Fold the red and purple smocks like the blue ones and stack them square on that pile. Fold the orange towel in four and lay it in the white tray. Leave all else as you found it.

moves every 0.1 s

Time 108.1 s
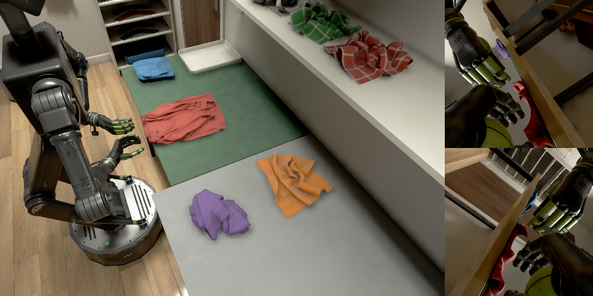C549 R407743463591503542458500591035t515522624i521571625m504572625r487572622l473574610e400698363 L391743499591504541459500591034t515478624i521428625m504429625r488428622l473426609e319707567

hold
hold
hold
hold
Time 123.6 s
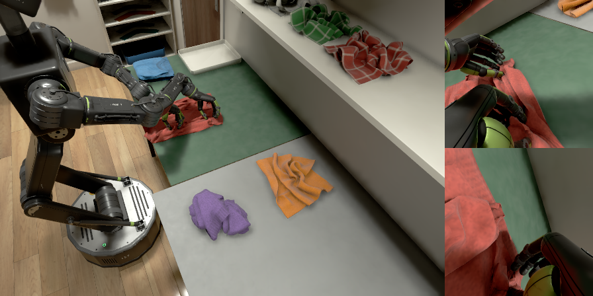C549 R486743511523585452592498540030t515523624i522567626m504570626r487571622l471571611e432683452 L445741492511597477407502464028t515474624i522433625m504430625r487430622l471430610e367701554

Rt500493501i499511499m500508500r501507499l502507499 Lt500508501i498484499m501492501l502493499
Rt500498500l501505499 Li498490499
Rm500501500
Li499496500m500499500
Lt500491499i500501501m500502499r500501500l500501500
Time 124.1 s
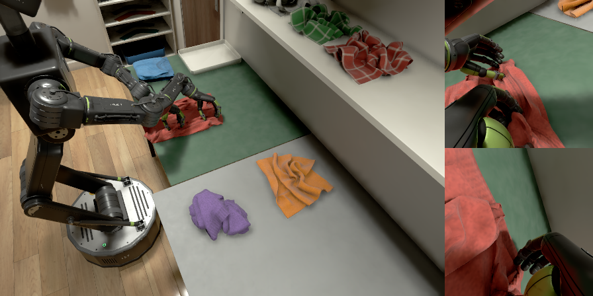C549 R486743511523585452592498540040t515519624i521575625m504574625r487575622l472577609e432683452 L445741492511597477407502464041t515479624i520421624m504424626r487427621l473425609e367701554

Lt501483497i501507501m500505499
Lt502475493i501513499m500508498
L499500499i500512499r500501500l500501500
R499499499 Lt500493498i500506499m500505499r500503500l500504500
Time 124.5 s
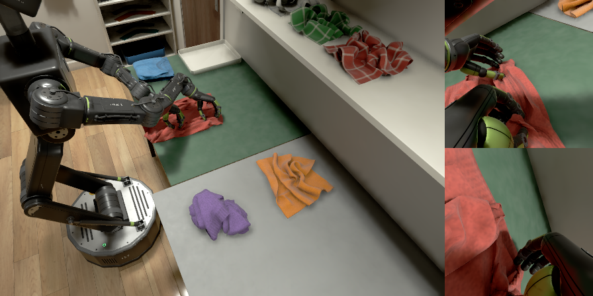C549 R486743511523585452592498540040t515519624i521575625m504574625r487575622l472577609e432683452 L446741492511597477407502464009t517456619i521432624m504431624r487428621l473426609e367701554

R499500499 L499501499t499504502i500501500m500502500r500505500l500505500
Lt499508504i500498501m500501501
R499500500 L499501499t499508504i500497501r500503500l500503500
R499500500 Lt499506503i500497501r500502500
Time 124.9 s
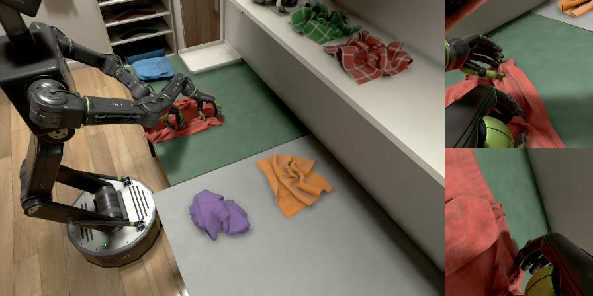C549 R486743511523585452592498540040t515519624i521575625m504574625r487575622l472577609e432683452 L446742492511597477407502464014t516462622i521432625m504432625r487433621l472431609e367701554

R499500499 L499501499t499504501r500502500l500502500
R499500499 Lm500501500r500502500l500502500
Lt500502500
L500500500t500502501
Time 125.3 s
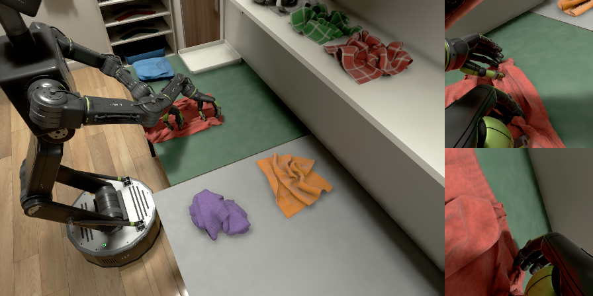C549 R486744511523585452592498540040t515519624i521575625m504574625r487575622l472577609e431683452 L445742492511597477407502464018t515465623i521431625m504433625r487435621l472434609e367701553

hold
Li500499500
Lt500501500
R499499499 Lm500500501
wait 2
L499500499
L499500498
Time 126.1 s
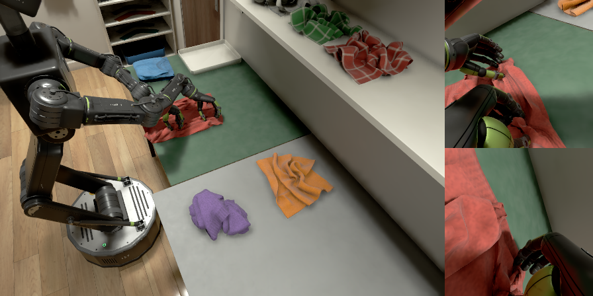C549 R486744511523585452592498540040t515519624i521575625m504574625r487575622l472577609e431683452 L446742492511597477407502464020t515467624i521430625m504433625r487436621l472434609e367701553

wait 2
Rt500501500
Rt500498500i500502500m500503500r500502500l500502500
R499491499502500501500t500489500i500510500m500510500r500510500l500509500 L499491499501500500500t500504501i500498500m500497500r500497501l500497500
R499480499506500503500t500487500 L499480500502500501500t500514501i500492500m500489500r500489501l500489501
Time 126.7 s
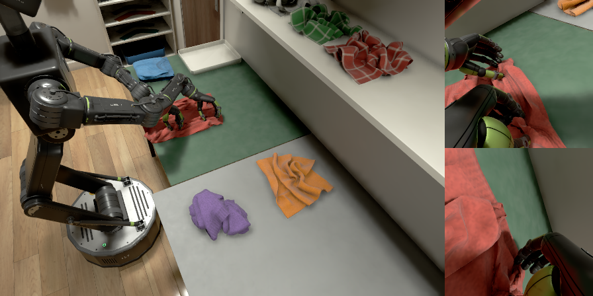C549 R486743511522585453592498540046t515516624i521578625m504578625r487578622l472581610e432683451 L445741492511597477407502464022t515468624i521430625m504433625r487435622l472433609e367701553

R499470499509500504500t500492500l500506500 L499470503504500502500t500522500i500487500m500484500r500481500l499481500
R498463497511501505500t500498500 L499464506506500502500t500520500i500488500m500485500l500485500e516483504
R497468496511500505500 L497471511506500502500r500489499l501492499e513483508
R496480494510499505500t500501500 L496482519506501503500i500497500l501496499
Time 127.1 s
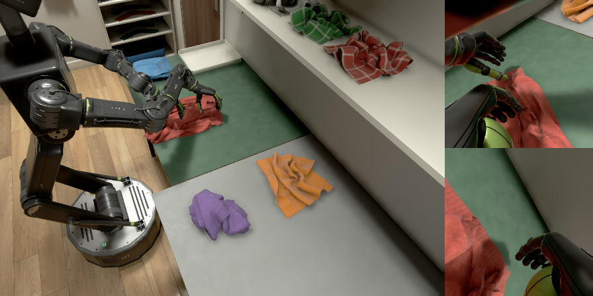C549 R485729511516593467592498539061t515509624i521584625m504584625r487585622l472587610e439680441 L445728495508598484407502464059t515490625i521416625m504416625r487416622l472415610e373695555

R495488492509499504500 L495490530506502503500
R494490491508498504500e507499476 L494491539506503502500
R493492489508497504500 L493494546505503502500l500499500
R493493487507496504500 L494494551505503502500
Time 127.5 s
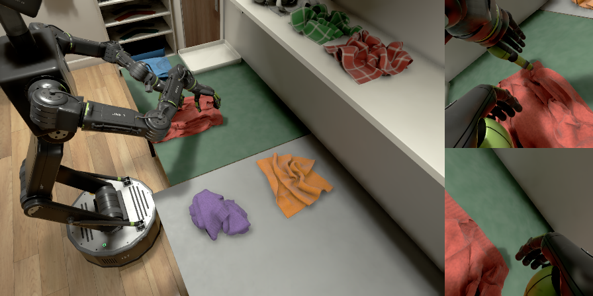C549 R483725507511597480591498542060t515509624i521584625m504584625r487585622l472587610e442680430 L442725512504600493405502468062t515492625i521415625m504415625r487414621l472412609e368690566

R491494486506496504500 L496495552504503501500
R490494486506496503500 L498496551504504501500e477482527
R489496486506496503500 L501497546503503501500e482482521
R489497487505497503500 L505497539502502501500
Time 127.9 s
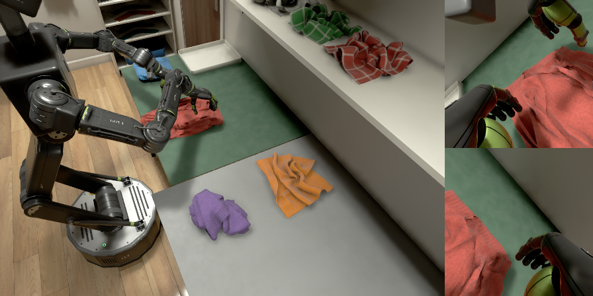C549 R478723502508599490588498548060t515509624i521584625m504584625r487585622l472587610e442682418 L442723535502600499404501473062t515492625i521415625m504415625r487414621l472412609e358683577

R485498491504497503500 L510498530502501500500
R482500495503497502500 L514499522
R476500502503498502500 L518500517500499500500
R468500510503498502500 L521502515500498500500
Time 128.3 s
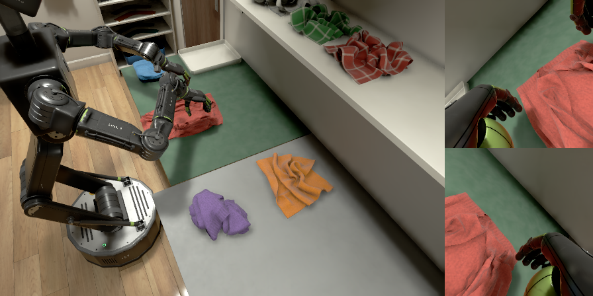C549 R470723500504600495586499551060t515509624i521584625m504584625r487585622l472587610e441684413 L448724546501600500404501473062t515492625i521415625m504415625r487414621l472412609e357680579

R462500518503498502500 L522503515500497500500
R458502522502498502500 L523504516500497499500
R457502525502498501500e494509525 L523505515501497499500
R457502527502499501500e493508528 L522505513501496499500
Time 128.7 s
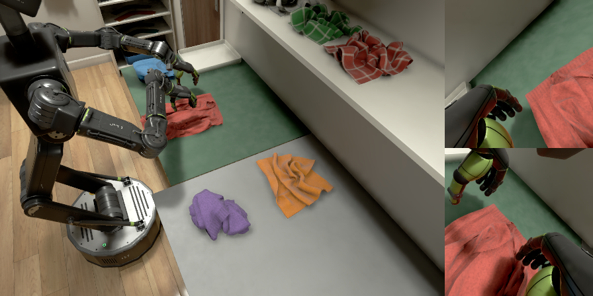C549 R453724510502600499584498554060t515509624i521584625m504584625r487585622l472587610e438689420 L459726553501600500405501469062t515492625i521415625m504415625r487414621l472412609e364680576

R461503526501499501500e491508530 L519506511
R464505525e489508529 L517507508500497499500
R468510523500500500500e487509528 L516511504500497500500
R472515522501501500500e485510526 L515515500501498500500
